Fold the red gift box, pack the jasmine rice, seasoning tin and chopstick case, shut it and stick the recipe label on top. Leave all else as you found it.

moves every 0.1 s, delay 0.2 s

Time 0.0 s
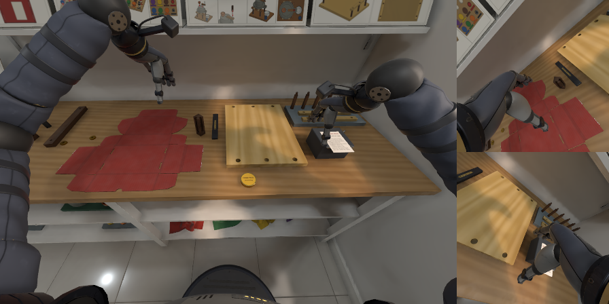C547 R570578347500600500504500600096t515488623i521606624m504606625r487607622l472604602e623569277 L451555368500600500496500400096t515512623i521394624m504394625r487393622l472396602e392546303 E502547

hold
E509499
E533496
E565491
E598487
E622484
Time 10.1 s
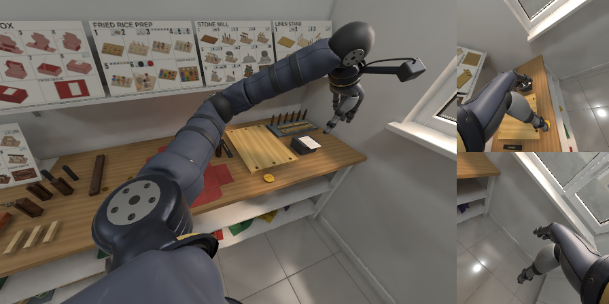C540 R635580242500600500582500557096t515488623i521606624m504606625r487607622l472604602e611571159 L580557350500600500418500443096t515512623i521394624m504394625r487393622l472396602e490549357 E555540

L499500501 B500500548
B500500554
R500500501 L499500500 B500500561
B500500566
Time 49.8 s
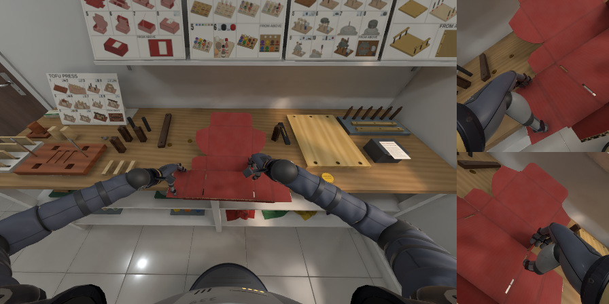C548 R525637346484598513486485598040t515519624i521574626m504574625r488575621l473577609e604606274 L444654344521598501484505401096t515513622i521394624m504394625r487393622l472396602e374589264 E500548

Lm498513502
hold
hold
Lm499512502
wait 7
Lt500494502
Lm499512503
hold
Lt500494501
Lm498510502
hold
R499501502
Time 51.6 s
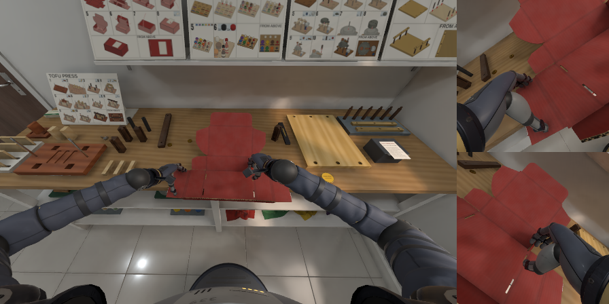C548 R525637346484598513486485598040t515519624i521574626m504574625r488575621l473577609e604606274 L444653344521598502483506402096t515513622i521394624m504394626r487393622l472396602e373589264 E500548

hold
hold
hold
hold
Lm499510501
hold
hold
hold
Lm498510502
hold
hold
hold
Lt500495501
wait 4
R502497505497484501500t500501500i500499500m500499500r500499500l500499500
R505493507495467502500
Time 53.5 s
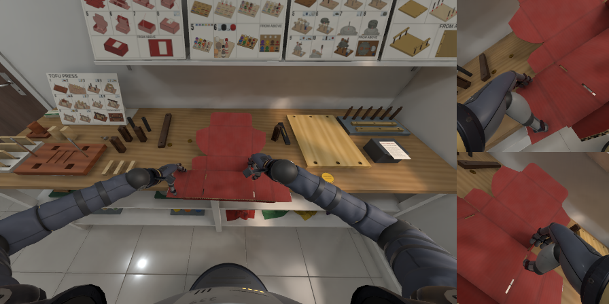C548 R525637346484598513486485598040t515519624i521574626m504574625r488575621l473577609e604606274 L444654344521598501483505402096t515513622i521394624m504394625r487393622l472396602e373589264 E500548

R508489509495462503500
R507488509496464504500t500501500
R506488510496464504500
R505488510495463504500 L499515497498499500500
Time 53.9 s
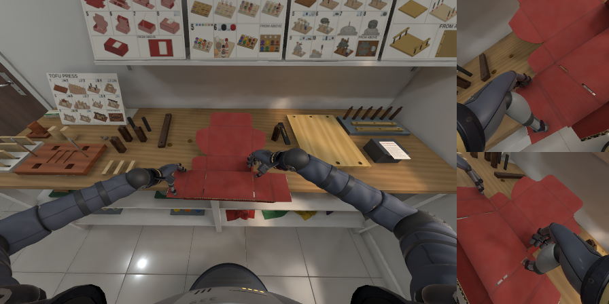C548 R527634347480598498446490583039t515520624i521573626m504573625r488574621l473576609e612593279 L444653344521598501483505402096t515513622i521394624m504394625r487393622l472396602e373589264 E500548

R505488510495462504500
R504488510495461505500
R504491512495460504500
R504496515495460504500
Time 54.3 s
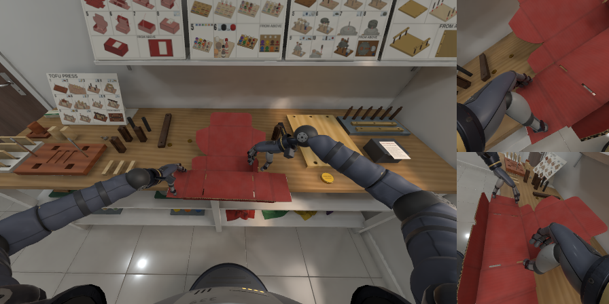C548 R530629350481596480410491543038t515520624i521573626m504573625r488574621l473576609e606588289 L444653344521598502484505402096t515513622i521394624m504394625r487393622l472396602e373589264 E500548

R503505516496467503500 Lt501495501
R501520515498482501500
R500532512 Lm499509502
R500535507
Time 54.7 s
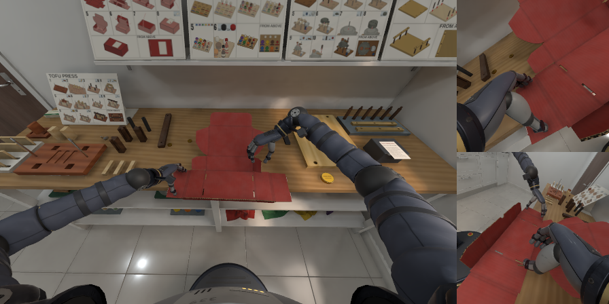C548 R532628354488594467401486495038t515520624i521573626m504573625r488574621l473576609e587586304 L444654344521598501483505402096t515513622i521394624m504394625r487393622l472396602e374589264 E500548

R500529504500500499500
R499516502
R499505502
hold
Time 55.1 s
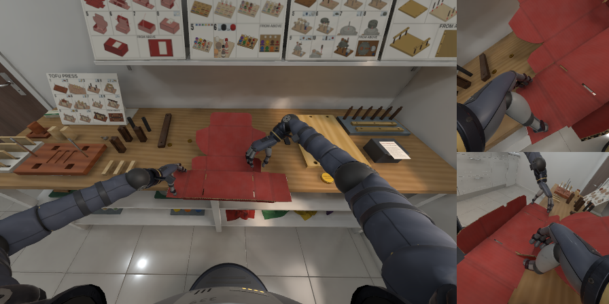C548 R532641357490593466401486493038t515520624i521573626m504573625r488574621l473576609e581589305 L444654344521598501484505401096t515513622i521394624m504394625r487393622l472396602e373589264 E500548

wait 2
Lm498509502
hold
R499500501
hold
R500501502 Lt500495501
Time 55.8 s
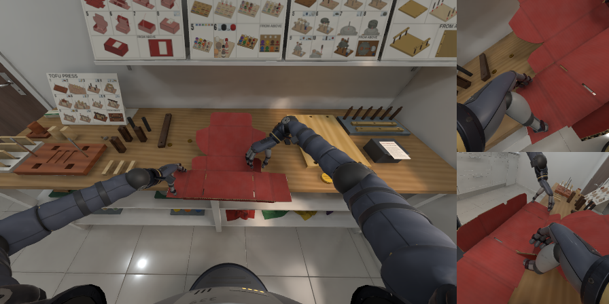C548 R532641357490594466401487493038t515520624i521573626m504573625r488574621l473576609e582589305 L444654344521598501484505401096t515513622i521394624m504394625r487393622l472396602e373589264 E500548

hold
hold
hold
hold
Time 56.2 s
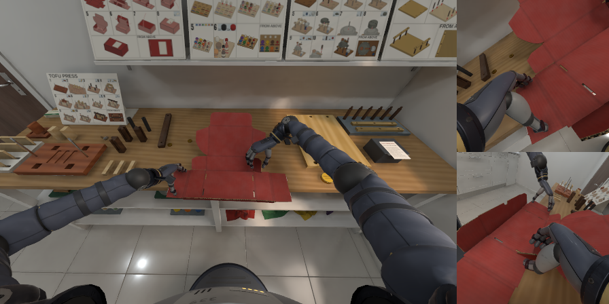C548 R532641357490594466401487493038t515520624i521573626m504573625r488574621l473576609e582589305 L444653344521598501483505402096t515512622i521394624m504394625r487393622l472396602e373589264 E500548

hold
hold
Lm498510502
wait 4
Rt500505500i500494500m500495500r500496500l500495500
Lm497509502
Rt499505500i500493500m500495500r500496500l500495500
Rt499504500i500493500m500495500r500496500l500495500
Rt500504500i500493500m500495500r500496500l500495500
Rt500505500i500493500m500495500r500496500l500495500
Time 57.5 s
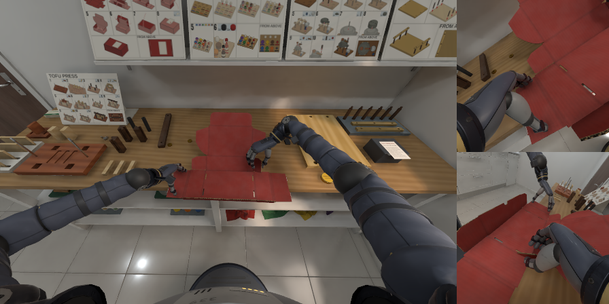C548 R532641357490594466401487493025t515526624i521565626m504567625r488569621l473570609e582589305 L444653344521598501483505402096t515512622i521394624m504394625r487393622l472396602e373589264 E500548

Rt500505500i500493500m500495500r500496500l500495500 Lm498510502
Rt500505500i500493500m500495500r500496500l500495500
Rt500505500i500493500m500494500r500496500l500495500
Rt500505500i500494499m500494500r500496500l500495500
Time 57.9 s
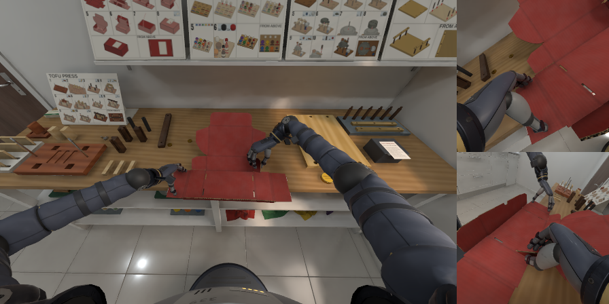C548 R532641357490594466401487493012t515531625i521556626m504560626r488564621l473563609e582589305 L444653344521598501483505402096t515512622i521394624m504394625r487393622l472396602e373589264 E500548

Rt500505500i500496499m500494500r500496500l500495500
Rt500506500m500494500r500496500l500495500 Lm499510502
Rt500503499i500497499m500500499r500491500l500491500
Rt500507497i500494498m500500498r500488500
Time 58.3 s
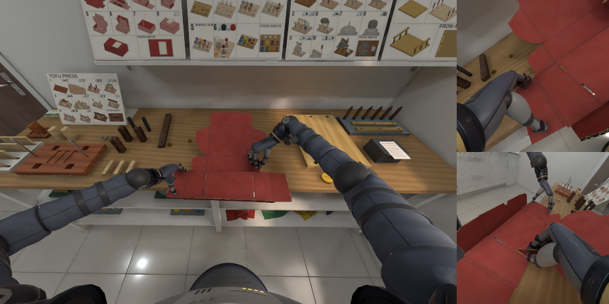C548 R532641357490594466401487493001t515536625i521551626m504553626r488559621l472557609e582589305 L444653344521598501483505402096t515512622i521394624m504394625r487393622l472396602e373589264 E500548

Rt501510496i499492497m500499498
Rr500499499l501498499
Rt501512496r500497499l502498499
Rm500499500
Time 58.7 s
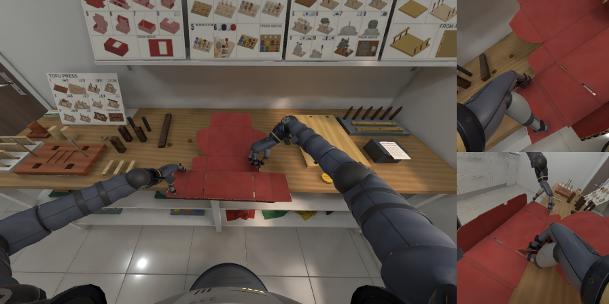C548 R532641357490594466401487493000t515536624i520549625m504552624r487552622l471552610e582588305 L444653344521598501483505402096t515512622i521394624m504394625r487393622l472396602e374589264 E500548

Rt501511497r501498499l502498499
Ri500494498r501496498
hold
Rr500497499l501499499
hold
Lm498510502
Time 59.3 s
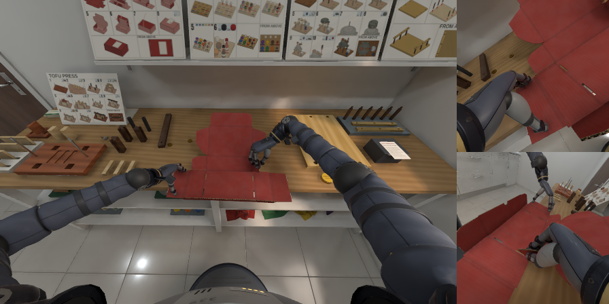C548 R532641357490594466401487492000t515536625i521549625m504552624r487552622l472552610e582588305 L444653344521598501483505402096t515512622i521394624m504394625r487393622l472396602e374589264 E500548

R499502501501501499500
R497503497507505497500
R494504492512510495500e539507477
R493505488516513494500e543507472
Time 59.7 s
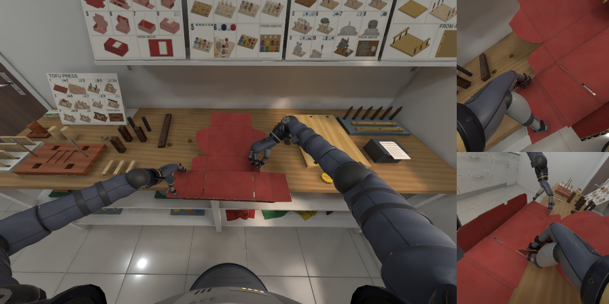C548 R532641356491594468401488493000t515536625i521549625m504552624r487552622l472552609e586590302 L444654344521598501483505402096t515513622i521394624m504394625r487393622l472396602e374589264 E500548

R492507486518515493500i499496498r501496498l501500500
R492509486518516494500
R492511488518516496500
R492512489519517498500
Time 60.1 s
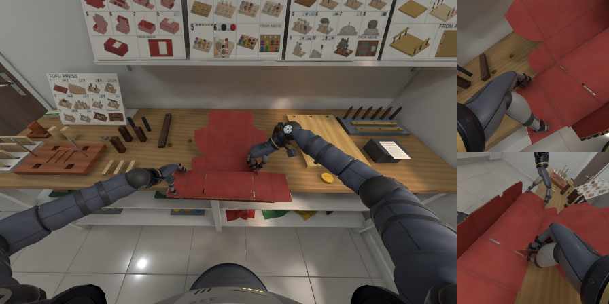C548 R529642352497600494401497510000t514535625i520548625m504552624r487552622l472553610e602592291 L444653344521598501483505402096t515512622i521394624m504394625r487393622l472396602e374589265 E500548

R492514490519517499500t502512496i500498499l500499499 Lm497510502
R492515492519517500500
R493516493519516501500
R495516495515513501500t503512496i500499500l499499500 Lm498510502
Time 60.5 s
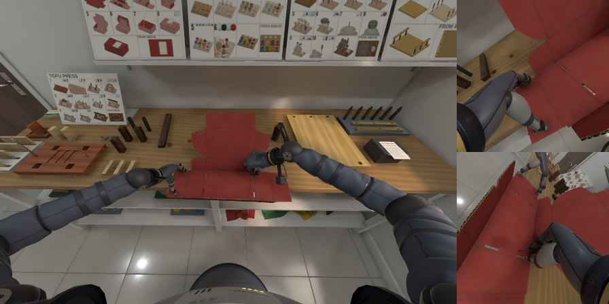C548 R525645348502597523406494532000t514535625i520547624m504552624r487552622l473554609e609596280 L444653344521598501483505402096t515512622i521394624m504393625r487393622l472396602e374589265 E500548

R497517498508508501500
R499518501503504501500
R500518502
R501521502498502500500t504511497i500497499l499498499 L500515498
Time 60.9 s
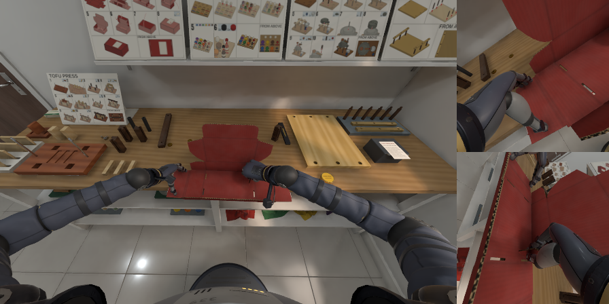C548 R523649346506591541411485544000t514536624i520549625m504552624r487552622l472555610e608604273 L444653344521598501483505402096t515512622i521394624m504393625r487393622l472396602e374589265 E500548

R501522501497501500500 Lt501496501
R501519501
Rt503511497i500495498r501497499l502498500
Lm498511502
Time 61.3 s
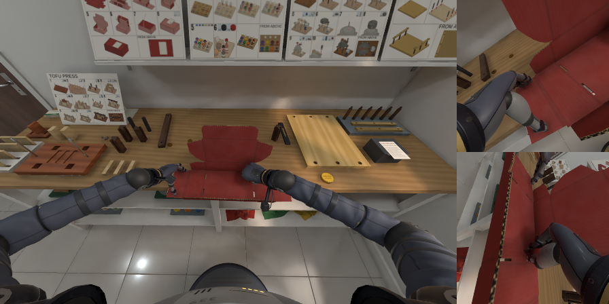C548 R523653347506591542412485544000t513536624i521548625m504552624r487552622l471555609e607605272 L444654344521598501483505402096t515512622i521394624m504393625r487393622l472396602e374589265 E500548

R501516501497501500500
Lm499511502
hold
hold
hold
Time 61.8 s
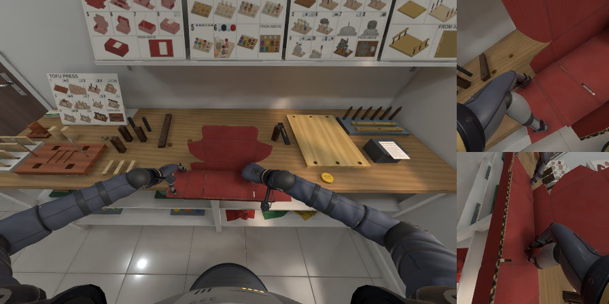C548 R523653347505591542412485545000t513536624i521548625m504552624r487552622l472555610e607605272 L444653345521598501484505401096t515512622i521394624m504394625r487393622l472396602e374589265 E500548

R501516500
Lm499511501
hold
Lt502496501
Lm499511502
hold
Rt504519493i499491496m501498499r500496498
Rt506533485i498484492m501494497r501494497l501497499
R501516500496501496500t508543475i497477487m501491495r501493497l501496499
R499516501492501489500m500491495
R498516502489501483500
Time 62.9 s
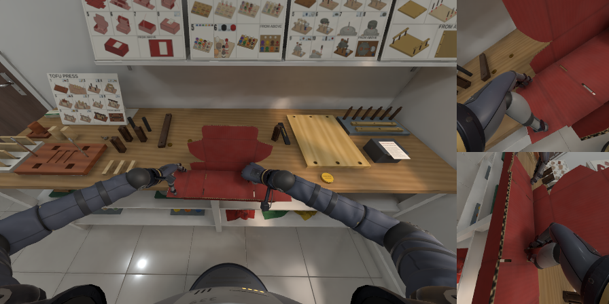C548 R523653347507591541412486545000t513537624i521548625m505551624r487552622l472554610e606606273 L444653345521598501483505402096t515512622i521394624m504394625r487393622l472396602e374589265 E500548

R498516502488500481500l501497499
R498516502488500480500r501494497
R499516501488500479500
R500515500489500482500
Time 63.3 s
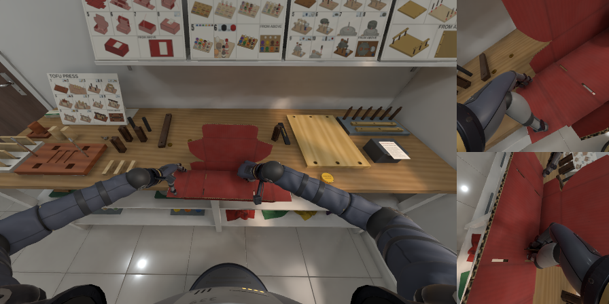C548 R522653348529591529412514546000t514536624i521548625m503548623r488547620l473550609e597604285 L444654345521598501483505402096t515512622i521394624m504394625r487393622l472396602e374589265 E500548

R502515500493500489500
hold
hold
Lt501496501m498511502
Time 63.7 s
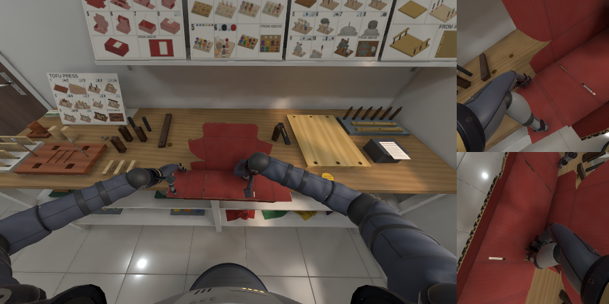C548 R521653348542588522415529544000t514536624i521548625m503547622r488545619l473550608e591603290 L444653345521598501483505402096t516512622i521394624m504394625r487393622l472396602e374589265 E500548

hold
hold
Lm498510502
hold
Lt501496501
hold
hold
hold
hold
hold
hold
hold
hold
hold
hold
Lm498509501
hold
hold
Lt501496501
hold
Lm498509502
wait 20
L500493497t500486503i500509501m499509501r500505500l500503502
L499472500497499500500t500480502i500516501m500513500r500512500l500509505
L499460523493501500500i500514500m501510499
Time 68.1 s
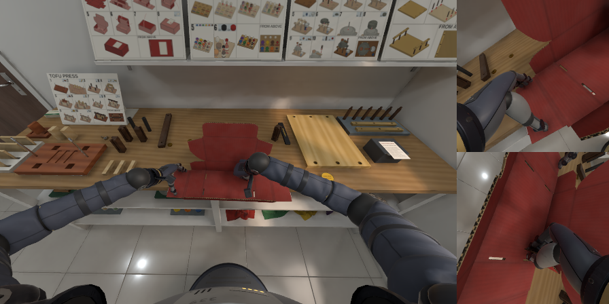C548 R521653348541588522415529544000t514535624i521548625m503547622r488545619l473550608e591603290 L444653344521598501483504401096t515510623i521395624m504394625r488393622l472396602e373588265 E500548

L499464543487504500500t500490500i500512500m501511500r500511500l500509504
L505480546487505500500t500491500i500513500m500512500r500511500l500509503
L511497537490504500500t500491500i500513500m500512500r500511500l500510502
L515515520494502500500t500491500i500505500m500512500r500511500l500513501
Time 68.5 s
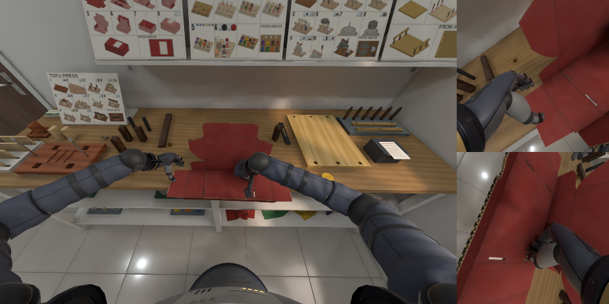C548 R521653348542588522415529544000t514535624i521548625m503547622r488545619l474550608e592603290 L443638354521597488481492402064t515491625i521414625m504411626r488408622l472407608e378584277 E500548

L517525506t500498500i500504500m500505500r500511500l500510500
L517527493t500498500m500504500r500505500l500503500
L515521484t500494499i500504500m500502499r500504500l500502500
L510512477502499500500t502477494i499512498m500508498
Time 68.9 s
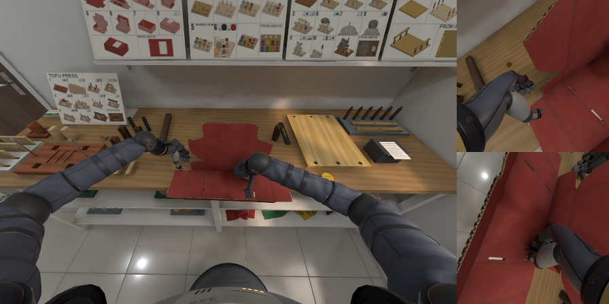C548 R521653347542588522415529544000t514535624i521548625m503547622r488545619l474549608e592603290 L450645359521596480478484404044t515483625i521424625m504423626r488423622l472422609e385589283 E500548

L506507473503500499500t503465488i499519495m500511497r500507500l500507500
L509504472503500499500t499507501i500498500m500499500r500501500l500501500
L514504473504500499500i501490502m500494502e492501486
L521503478508500499500i501485503m500494502
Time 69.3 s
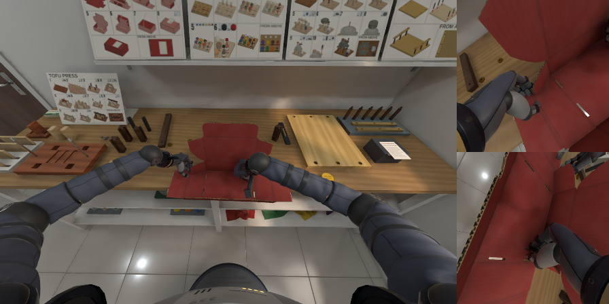C548 R521653347542588522415529544000t514535624i521548625m503547622r488545619l474549608e592603290 L454649349521596483478488403006t517456617i520438623m504433623r488427622l472426610e381590276 E500548

L526503483512500499500i501491502
L531502490517500500500
L534501497521500500500
L534500505525499501500
